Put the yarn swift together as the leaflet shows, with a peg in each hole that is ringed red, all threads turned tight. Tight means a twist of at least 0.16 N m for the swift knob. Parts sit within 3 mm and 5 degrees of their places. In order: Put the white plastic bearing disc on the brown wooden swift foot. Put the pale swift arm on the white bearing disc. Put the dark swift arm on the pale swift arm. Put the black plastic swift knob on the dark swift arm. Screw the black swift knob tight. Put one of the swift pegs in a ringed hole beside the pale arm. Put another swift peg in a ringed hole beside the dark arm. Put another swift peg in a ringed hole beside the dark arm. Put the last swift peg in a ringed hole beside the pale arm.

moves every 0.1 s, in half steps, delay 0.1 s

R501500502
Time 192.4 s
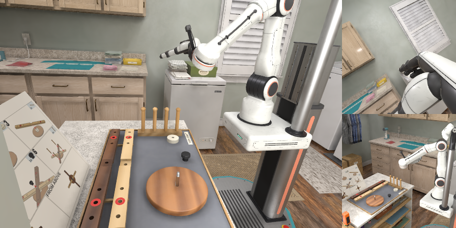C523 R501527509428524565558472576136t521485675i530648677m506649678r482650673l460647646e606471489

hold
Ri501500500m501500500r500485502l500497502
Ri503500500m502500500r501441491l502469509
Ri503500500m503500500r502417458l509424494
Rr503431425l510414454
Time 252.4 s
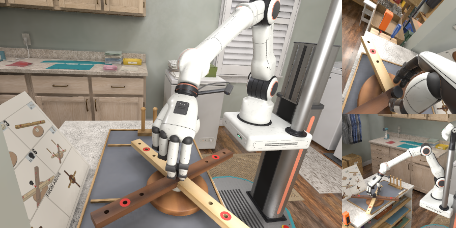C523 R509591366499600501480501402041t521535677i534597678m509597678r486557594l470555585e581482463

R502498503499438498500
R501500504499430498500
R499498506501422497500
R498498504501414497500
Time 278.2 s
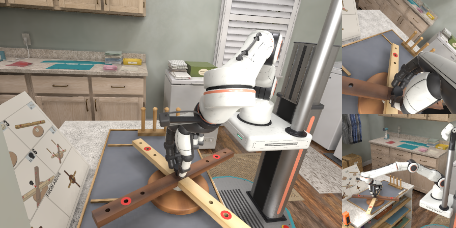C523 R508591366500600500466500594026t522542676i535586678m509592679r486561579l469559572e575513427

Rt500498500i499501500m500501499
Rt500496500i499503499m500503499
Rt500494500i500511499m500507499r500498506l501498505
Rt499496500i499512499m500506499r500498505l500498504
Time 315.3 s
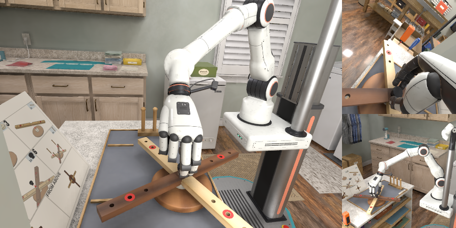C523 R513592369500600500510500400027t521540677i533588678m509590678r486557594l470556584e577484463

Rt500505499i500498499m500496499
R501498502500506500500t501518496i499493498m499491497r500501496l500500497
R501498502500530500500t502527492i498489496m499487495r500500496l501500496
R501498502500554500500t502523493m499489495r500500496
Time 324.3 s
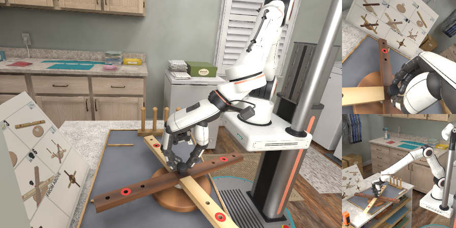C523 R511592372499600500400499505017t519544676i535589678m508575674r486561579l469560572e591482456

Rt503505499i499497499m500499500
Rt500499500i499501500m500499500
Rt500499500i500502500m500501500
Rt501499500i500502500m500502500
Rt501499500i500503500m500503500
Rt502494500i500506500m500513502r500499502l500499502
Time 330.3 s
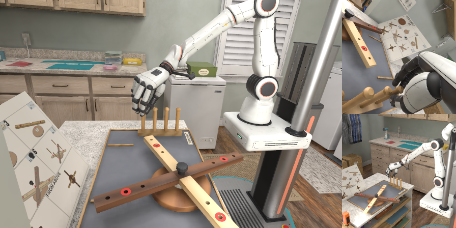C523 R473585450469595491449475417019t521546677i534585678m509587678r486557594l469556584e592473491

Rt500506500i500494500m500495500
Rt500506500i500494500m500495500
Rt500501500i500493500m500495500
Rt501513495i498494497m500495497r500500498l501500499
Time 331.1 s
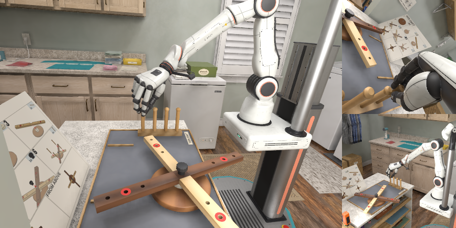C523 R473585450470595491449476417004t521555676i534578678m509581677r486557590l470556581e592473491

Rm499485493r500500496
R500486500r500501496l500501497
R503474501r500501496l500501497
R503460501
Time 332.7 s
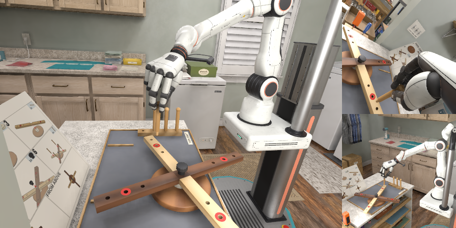C523 R494565409477596481466474410002t522556676i534577677m508581677r485561579l469560572e604472489

R547484412493484497500
R546482413493486497500
R547482414494486494500
R548482413494486494500
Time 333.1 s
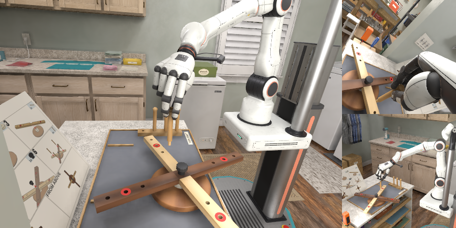C523 R504561389483596476475472407002t522556676i534577677m508581677r485561579l469560572e602472486

R547484414492486495500
R547482412493486497500
R544482414495486496500
R547482412494486494500
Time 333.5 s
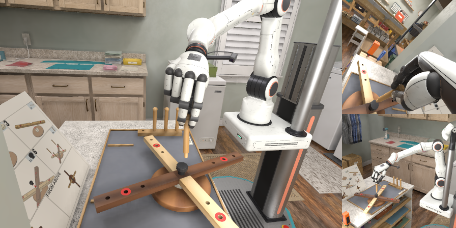C523 R514558369488595472484471406002t522556676i534577677m508580677r485561580l469560572e598473481

R547484414492486495500
R546484413493486497500
R543490417493486497500
R538512427493488497500
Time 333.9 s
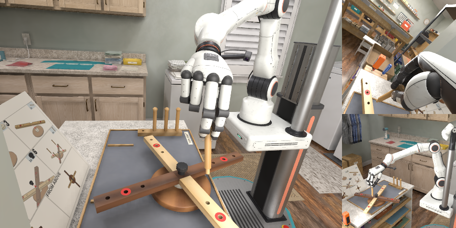C523 R525555349494595469493469405002t522556676i534577677m508580677r485561580l469560572e593475472

R529534445493492497500
R515548469495496496500
R506552487
R500542500t502529488i496485494
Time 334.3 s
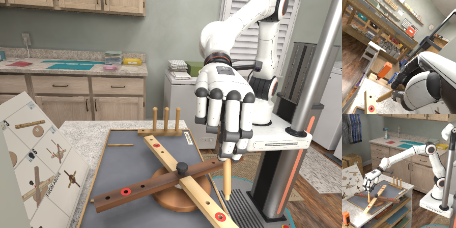C523 R530563338498594467497467406002t522556676i534577677m508580677r485561580l469560572e589478466

R499526503
R499514503498500501500
hold
hold
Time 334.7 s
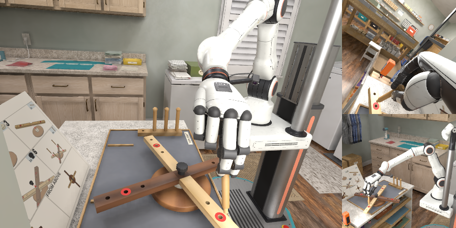C523 R530569338498594466497466406002t521556676i534576677m508581677r485561580l469560572e588479465

hold
R500504507502500499500
R498510508505500497500
R497512509505500497500
R498512508505498497500
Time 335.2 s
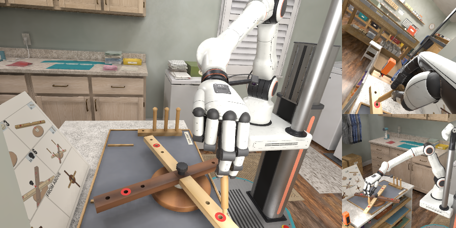C523 R530571339499595468497468405002t521556676i534576677m508581677r485561580l469560572e588479464

R500510507
R501508504
R501504504
R500502507
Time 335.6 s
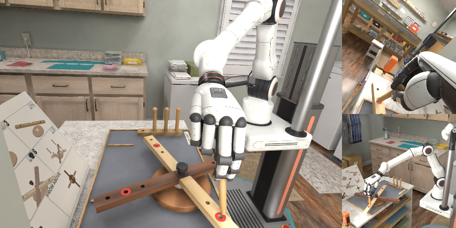C523 R529573340501595470498470405002t521556676i534576677m508581677r485561579l469560572e587480463

R498500508
R499500506503500501500
R507500493512500507500
R516498480520500513500
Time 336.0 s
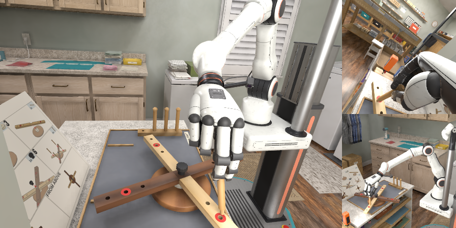C523 R529574341500596472498472404002t521556676i534576677m508580677r485561579l469560572e587480463

R522494471524500515500
R519494471524502515500
R512496482514502510500
R504498495
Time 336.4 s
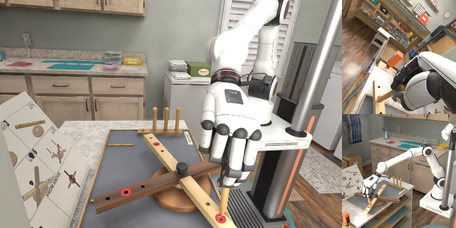C523 R532574335490599489499489401001t521556676i534576677m508581677r485561579l469560572e589482458

R501496502
hold
hold
hold
R501488502
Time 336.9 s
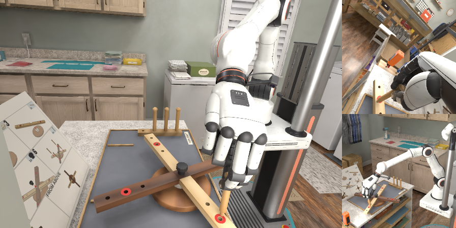C523 R532574335490599489499489401001t521556676i534576677m508581677r485561580l469560572e589481458

R501480504
R500478507496500498500
R498484511492500495500
R494490516486500493500t501528488m500485492
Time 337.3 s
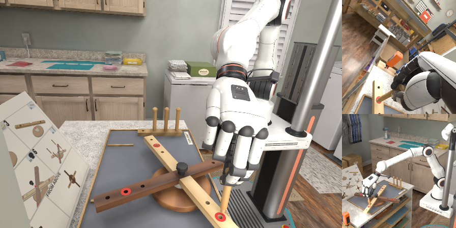C523 R532570335491599487499487401001t521556676i534576677m508580677r485561580l469560572e589480460

R490492521481500489500
R488494522479500490500
R490496518482500490500
R494496513486500493500
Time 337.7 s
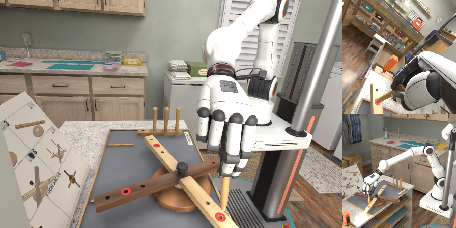C523 R530569338496597475498475403001t521556676i534576677m508580677r485561579l469560572e589479464

R495496510491500494500
hold
R501500504499500498500
hold
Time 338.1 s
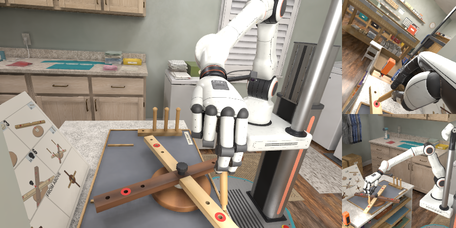C523 R529568340500595468497468405001t521556676i534576677m508580677r485561580l469560572e588479465

hold
R502504503502498499500
R502512503505498497500i495485493
R499516503507500496500
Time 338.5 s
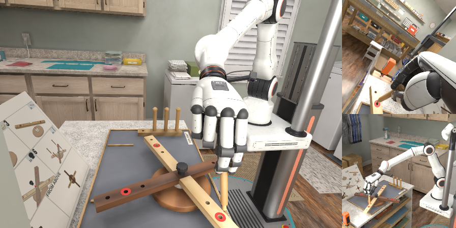C523 R530570340501595469497469405001t521556676i534576677m508580677r485561580l469560572e587479464

R499512503505500497500
R502510503503500498500
R502506503
R501504504
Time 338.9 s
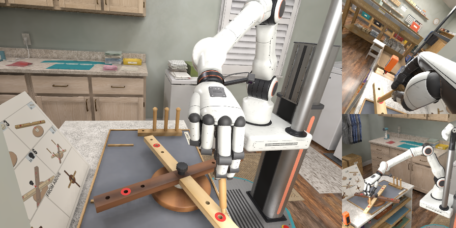C523 R530573340504596473496473404002t521556676i533576677m508581677r485561580l469560572e586480463

R499502506
R498500508
R499500506501500502500
R507498493512500507500
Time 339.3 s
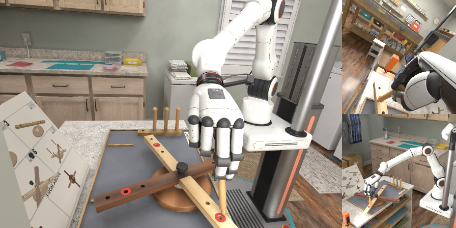C523 R529574341504596472496473404002t521556676i533576677m508581677r485561580l469560572e586480463

R516496480522500512500
R521494470526500514500
R519494471524500515500
R512496482515500512500
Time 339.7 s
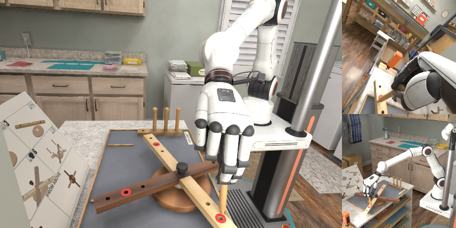C523 R532574337496599488498488401002t520556676i533576677m508581677r485561579l469560572e588482458

R506498494
hold
hold
hold
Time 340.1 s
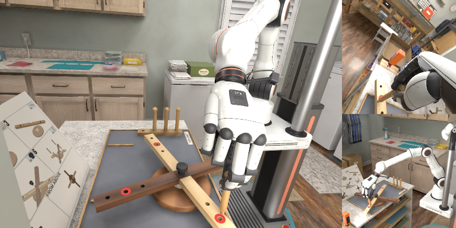C523 R532574335492599492499492400002t520556676i533576677m508581677r485561580l469560572e588482457

R501488502
R501478504
R498478508493500497500
R496486512488500493500
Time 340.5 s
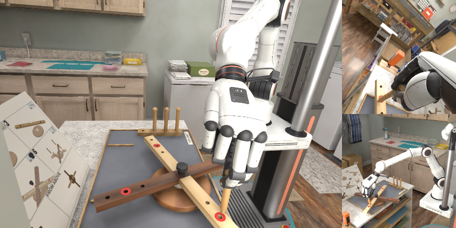C523 R532571335493599491499491400002t520556676i533576677m508581677r485561579l469560572e588481458

R492492517485500491500
R490494521479500490500
R490496521479500490500
R490494518482500490500
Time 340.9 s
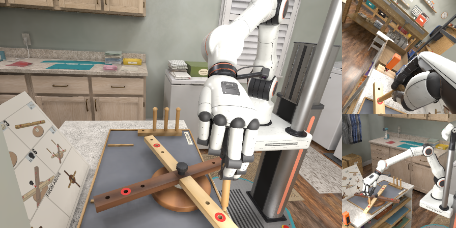C523 R531570338498598480498480402002t520556676i533576677m508581677r485561580l469560572e588480462

R492496513485500491500
R497498509490500495500
R499498506496500498500
hold
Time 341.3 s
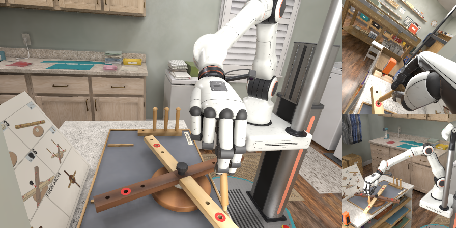C523 R530569340503595469496469405002t520556676i533576677m508581677r485561579l469560572e587479464

hold
hold
R501506504502500499500
R501512504
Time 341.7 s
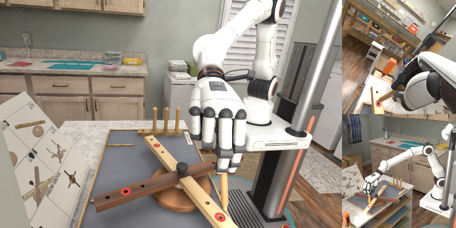C523 R530569340504595470496470405002t520556676i533576677m508581677r485561579l469560572e587480464

R501514504502500499500
R502514503503500498500
R502512503
R501506504
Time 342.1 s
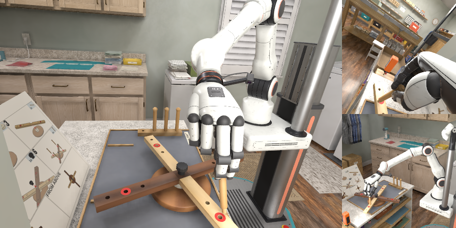C523 R530573340505596472496472404002t520556676i533576677m508581677r485561579l469560572e586480463

R499502506
R499500506
R498502508
R500502507501500502500
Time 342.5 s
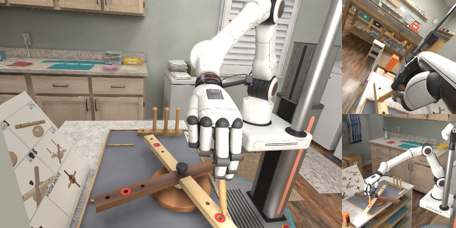C523 R529574341505596471496472404002t520556676i533576677m508581677r485561580l469560572e586480463

R507498493512500507500
R515494478522500512500
R521494470525500517500
R519496471524500515500
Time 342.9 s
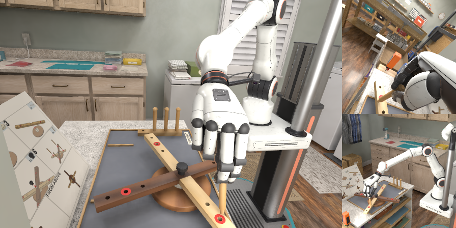C523 R531574339500598482497482402002t520556676i533576677m508581677r485561579l469560572e586481461

R512496482514500510500
hold
R501498502
hold
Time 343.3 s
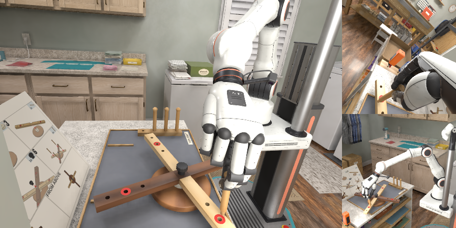C523 R532574336494599491498491400002t520556676i533576677m508581677r485561579l469560572e588482457

hold
hold
R502490503
R502482503
R499480506496500501500
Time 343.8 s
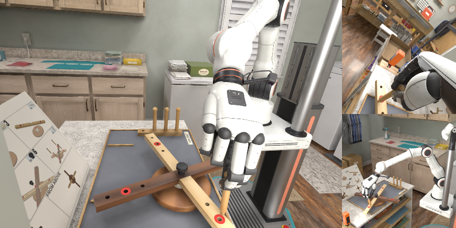C523 R532573336494599491498491400002t520556676i533576677m508581677r485561579l469560572e588482458

R498484508492500498500
R496488512486500497500
R495494515482500495500
R495496518478500495500
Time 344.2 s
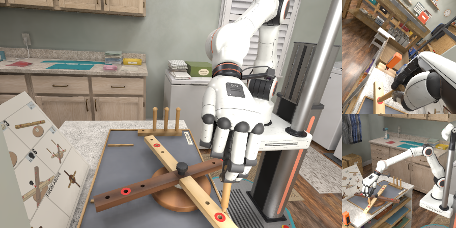C523 R532570337495598483498483401002t520556676i533576677m508581677r485561579l469560572e589480461

R493494519475500495500
R493496519480500494500
R493498514482502495500
R497498509486502497500
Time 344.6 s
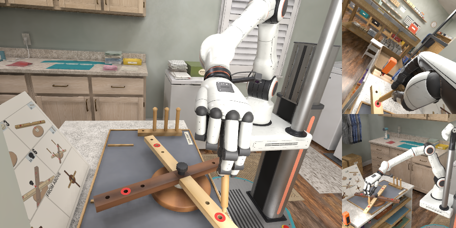C523 R530569339498594467497467406002t520556676i533576677m508581677r485561579l469560572e589478466

R498498508492500498500
hold
R499498503
hold
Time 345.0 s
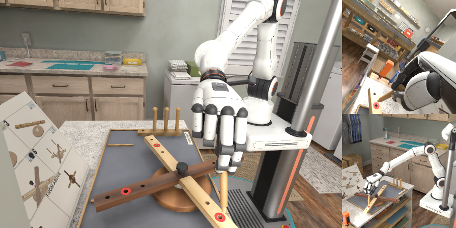C523 R530569340499593462496462408002t520556676i533576677m508581677r485561579l469560572e589478466

hold
R502498503
hold
R502498503
R504500502
hold
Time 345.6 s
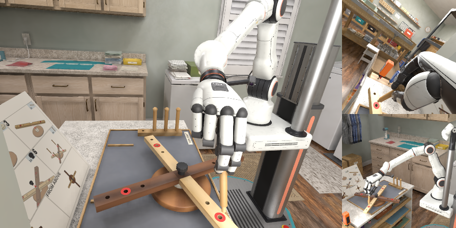C523 R530569340499593462496462407002t520556676i533576677m508581677r485561579l469560572e589478466

R502498503
hold
hold
R501500502502500499500
R501504502505500497500
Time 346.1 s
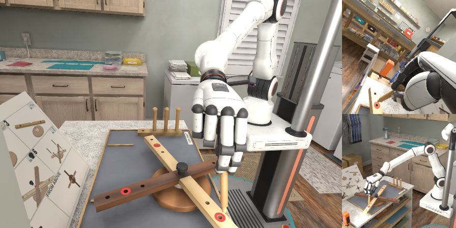C523 R530569340499593463496463407002t520556676i533576677m508581677r485561579l469560572e589478466

R501508502508500495500
R499510503511498495500
R499508503511498495500
R499506503508500497500t503528489m500484492
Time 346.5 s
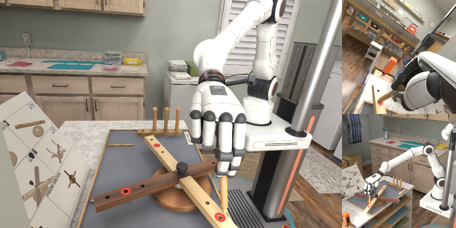C523 R530572341504595470496470405002t520556676i533576677m508581677r485561579l469560572e587480464

R502506503503500498500
R502506503
R499504506
R497502507
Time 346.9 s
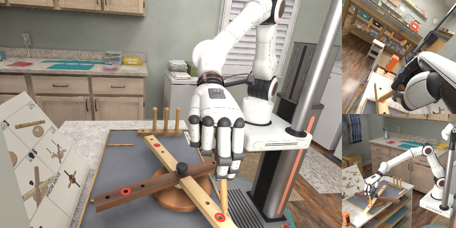C523 R530574341505596472495472404002t520555676i533576677m508581677r485561579l469560572e586480463

R497500507
R499500506501500502500
R508498495512500507500
R516496480522500512500
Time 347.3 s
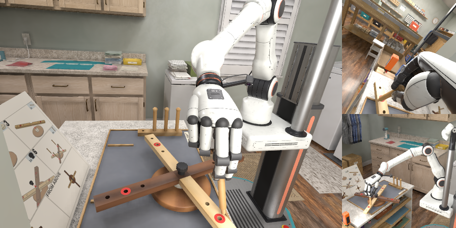C523 R530574341503597475496475403002t520555676i533576677m508580677r485561579l469560572e587480463

R521494470524500515500
R519494471523500516500
R512496482514500510500
R506498494505500504500
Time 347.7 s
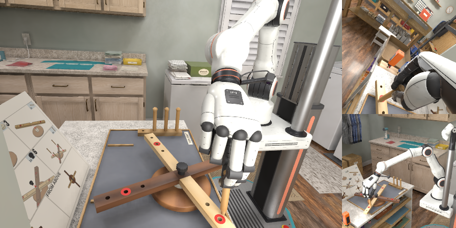C523 R533574336494599491498491400002t520555676i533576677m508581677r485561579l469560572e588482458

hold
hold
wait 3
R499498503
hold
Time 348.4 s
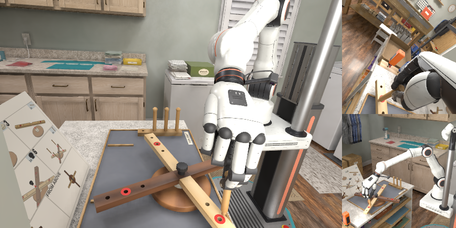C523 R533574336494599491498491400002t520555676i533576677m508581677r485561579l469560572e588482458

hold
R501498502
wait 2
R501490502
R499482503
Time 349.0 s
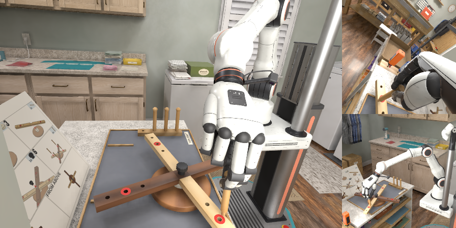C523 R533573336494599491498491400002t520555676i533576677m508581677r485561579l469560572e588482458

R499478506496500498500
R497482509492500495500
R493488514487500494500
R490494518483500492500
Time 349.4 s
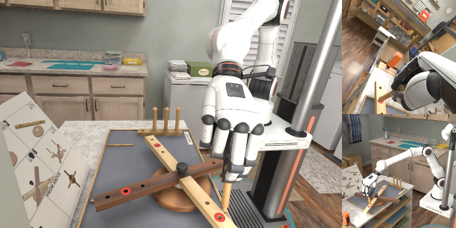C523 R532570337496599486497485401002t520555676i533576677m508581677r485561579l469560572e588481460

R490496518483500489500
R489494517485500491500
R493496514488500493500
R497496509492500495500
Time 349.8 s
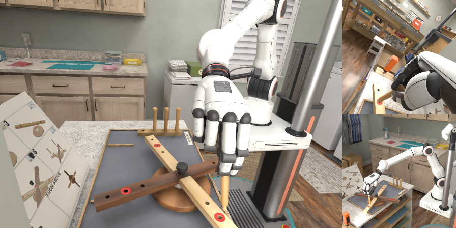C523 R530569340502597474496474403002t520555676i533576677m508581677r485561579l469560572e587480463

R499498506496500498500
hold
hold
hold
R501506502501500497500
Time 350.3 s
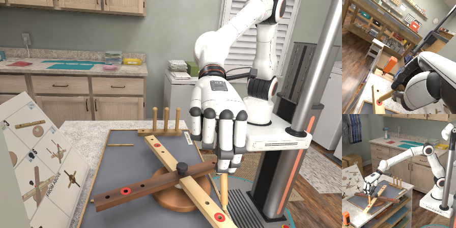C523 R530569340503596473496473404002t520555676i533576677m508581677r485561579l469560572e587480464

R498512501502500496500
R497516502t504529488i497485494
R497512502501500497500
R499510503
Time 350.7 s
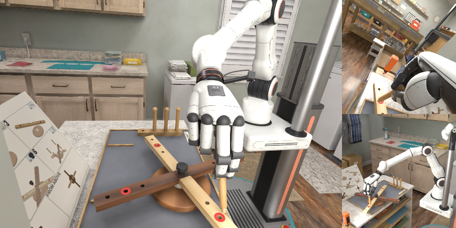C523 R529572340505596474495474404002t521555676i534576677m508580677r485561579l469560572e586481462

R501508502
R502506506
R500502507
R497500507
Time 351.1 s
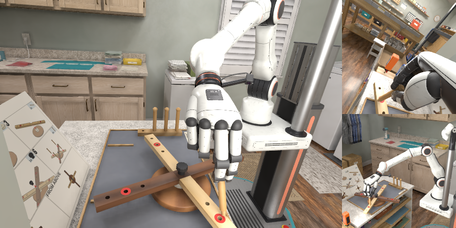C523 R529574340506596474495474404002t521555676i534576677m508580677r485561579l469560572e585481462

R499500506503500501500
R507498493512500507500
R516494480522500512500
R521494470526500514500
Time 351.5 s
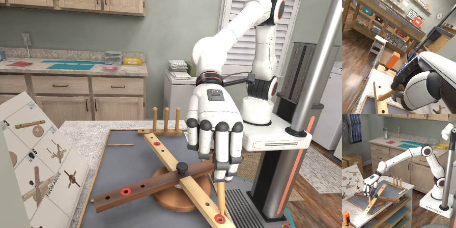C523 R530574339502598482496482402002t521555676i534576677m508580677r485561579l469560572e586482460

R519496471524500515500
R512498482515500512500
R506498494
hold
